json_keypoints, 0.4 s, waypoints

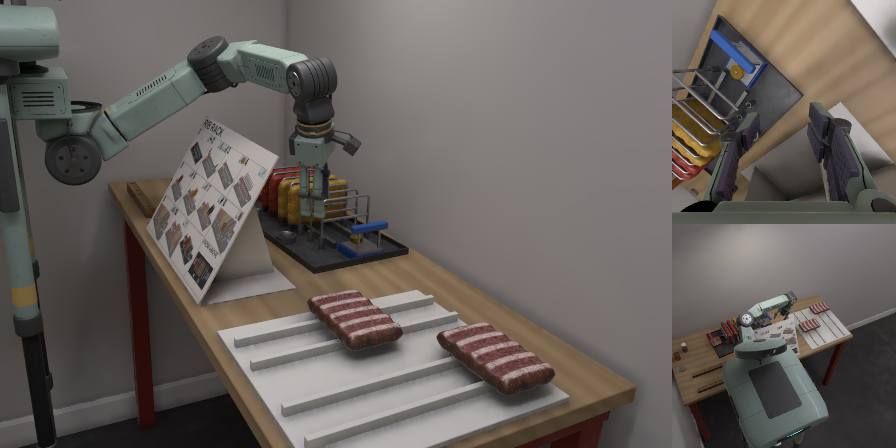R 644 -357 151, 19 20 -96, -65 -71 -27, 59. Base. Camera 165 -1387 505, 42 84 -34, 90 -43 5
{"arm": {"points": [621.6, -381.1, 266.0, 669.6, -329.5, 161.2, 618.1, -385.0, 139.8]}, "base": [0.0, 0.0, 0.000]}

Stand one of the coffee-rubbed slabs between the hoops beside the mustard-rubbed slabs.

{"arm": {"points": [551.7, -493.1, 247.4, 628.2, -453.8, 152.8, 556.1, -491.1, 119.7]}, "base": [0.0, -0.2, 0.000]}
